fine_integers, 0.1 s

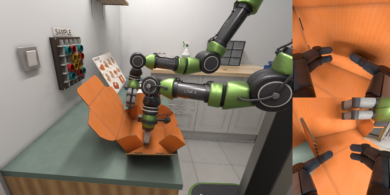R 620 -82 916, 9 66 -74, -12 75 65, 38, tips 0 -27 129, 12 28 130, -12 28 130. L 540 6 833, 8 -40 -91, 4 91 -40, 38, tips 0 27 128, 12 -28 130, -12 -28 130. Base. Camera 547 569 1240, -1 -93 -38, -100 -1 3
61983,-8194,91591,-1242,28118,10640,3788,0,-2742,12863,1151,2757,13047,-1152,2757,13047,54031,561,83328,264,29855,-6298,3763,0,2720,12787,1151,-2752,13039,-1152,-2753,13039,0,0,0

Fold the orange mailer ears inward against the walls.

58906,-8095,90765,-1075,28168,10815,3998,0,-2974,13023,1152,2762,13038,-1152,2762,13038,53740,589,81927,262,29871,-6605,5815,0,4804,13490,1152,-2775,13048,-1152,-2776,13048,-9,2,0
